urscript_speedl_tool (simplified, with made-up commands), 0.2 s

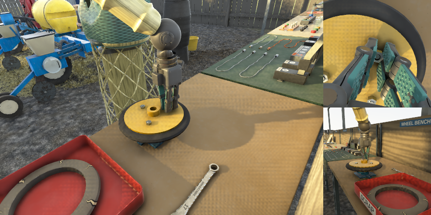R 3 352 545, 0 100 0, 58 0 -81, 12. Base. Camera 462, -4 55 83, 100 7 0

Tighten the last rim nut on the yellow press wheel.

speedl(in_tool([0.000, 0.000, 0.000, -0.02, 0.00, 0.01]), a=5)
rq_move(200)
set_base([0.000, 0.000, 0.00])
